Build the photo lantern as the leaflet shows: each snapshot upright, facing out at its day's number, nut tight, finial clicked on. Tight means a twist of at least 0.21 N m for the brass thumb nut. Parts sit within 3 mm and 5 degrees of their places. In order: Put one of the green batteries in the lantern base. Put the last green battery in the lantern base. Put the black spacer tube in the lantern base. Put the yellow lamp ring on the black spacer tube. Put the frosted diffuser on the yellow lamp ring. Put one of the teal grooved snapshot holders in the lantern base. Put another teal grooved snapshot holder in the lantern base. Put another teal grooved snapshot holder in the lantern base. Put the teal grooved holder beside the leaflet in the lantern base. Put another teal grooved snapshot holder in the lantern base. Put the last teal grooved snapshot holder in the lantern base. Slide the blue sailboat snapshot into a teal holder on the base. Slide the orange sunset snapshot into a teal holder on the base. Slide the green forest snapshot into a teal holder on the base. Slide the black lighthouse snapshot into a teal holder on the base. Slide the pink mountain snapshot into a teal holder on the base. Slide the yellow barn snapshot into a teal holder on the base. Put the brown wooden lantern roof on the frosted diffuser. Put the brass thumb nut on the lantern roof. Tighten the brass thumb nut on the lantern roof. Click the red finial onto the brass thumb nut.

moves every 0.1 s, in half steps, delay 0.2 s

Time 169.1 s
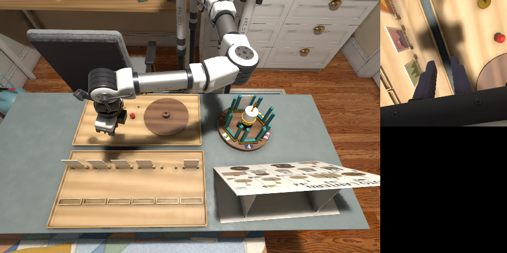C558 R435642328477597503509499600023e537593358

R400500434498490501500
R408500439498490501500
R419504445498492501503
R436520456496494501500
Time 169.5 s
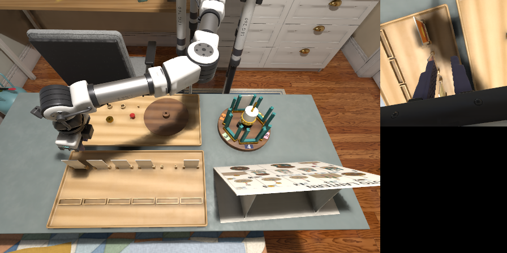C558 R414642314477597501501499600023e510591357

R456536468496494501500
R478546481
R493544492
R500528496
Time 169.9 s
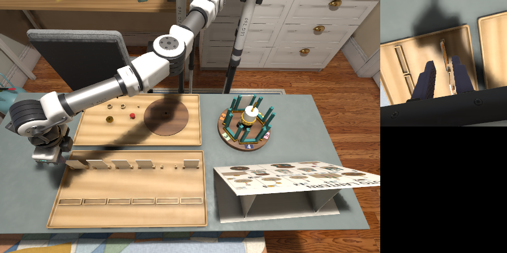C558 R402647306476597500497500600026e487591363

R502512499
hold
hold
hold
